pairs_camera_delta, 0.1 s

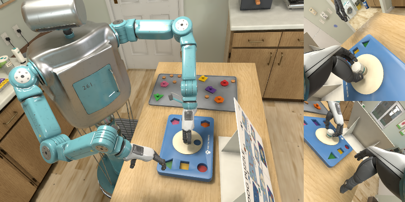R -17 243 805, 14 72 68, 99 -7 -13, 96, tips 15 -12 123, 21 106 124, 4 106 125. L 162 158 978, 14 72 68, 11 -70 71, 43, tips 15 -18 124, 24 -76 126, 6 -76 125. Base. Camera 883, -14 -72 -68

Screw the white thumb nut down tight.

R: position x=+0 y=+0 z=+0 thumb thumb_x=+0 thumb_y=+0 thumb_z=+0 | L: position x=-1 y=+1 z=+0 rotation rx=-1.5 ry=-7.5 rz=-7.2 thumb thumb_x=+0 thumb_y=+1 thumb_z=+0 index index_x=+0 index_y=+0 index_z=+0 middle middle_x=+0 middle_y=-1 middle_z=+0 | base forward=+0 left=+0 turn_left=+0.0
